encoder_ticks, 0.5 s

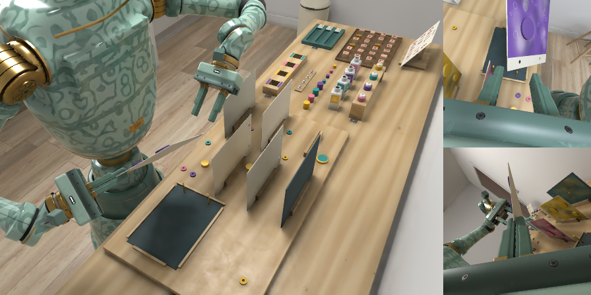R joints -24 33 23 127 153 -63 -26, 350 -245 243, 51 83 20, 70 -28 -65, 0. L joints 80 44 -74 123 111 -61 -1, 394 11 246, -1 -76 -65, -100 0 1, 40. Torso joints 324. Base. Camera 820 -576 813, -39 61 -69, 86 52 -3
1776,2418,2305,3492,3786,1336,1751,0,2954,2551,1208,3450,3313,1358,2036,40,324,0,0,2048

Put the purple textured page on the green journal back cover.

1639,2266,2311,3452,3701,1460,1852,0,3164,2220,1007,3233,3359,1084,2317,40,323,0,0,2048
